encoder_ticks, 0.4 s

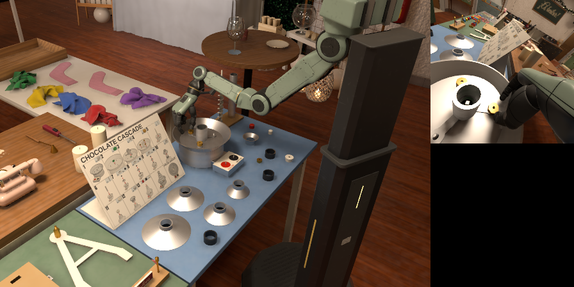R joints -25 34 66 38 -95 -65, 552 364 122, -16 -2 -99, -14 99 0, 18, tips 17 29 148, 20 80 150, 8 53 90, -13 48 79. Torso joints 728. Base. Camera -893 995 1113, 73 -40 -56, -46 -89 3
1769,2430,2800,2481,968,1307,18,17,29,148,20,80,150,8,53,90,-13,48,79,728,0,0,2048

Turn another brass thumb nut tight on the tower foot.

1764,2375,2891,2485,943,1334,15,21,32,148,20,81,150,8,53,90,-13,48,79,728,0,0,2048
